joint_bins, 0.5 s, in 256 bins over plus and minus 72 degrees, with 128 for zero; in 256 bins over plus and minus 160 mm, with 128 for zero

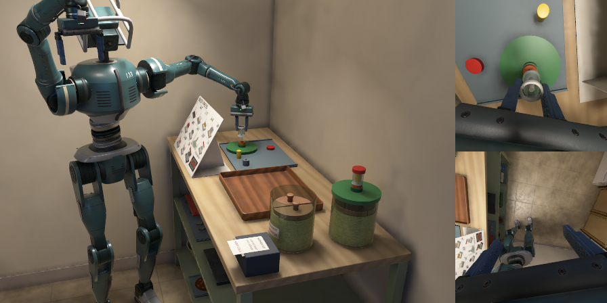R joints 155 18 -144 49 -32 115 -166, 451 -258 1473, 0 0 -100, 0 -100 0, 110. L joints 85 116 -103 97 -90 72 -69, 191 631 981, 0 0 -100, -76 -65 0, 35. Torso joints 500. Base. Camera 1792 -778 1721, -72 59 -38, 63 77 0

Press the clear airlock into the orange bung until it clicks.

128 128 128 128 128 128 128 255 127 126 124 126 128 124 128 65 128 128 128 128
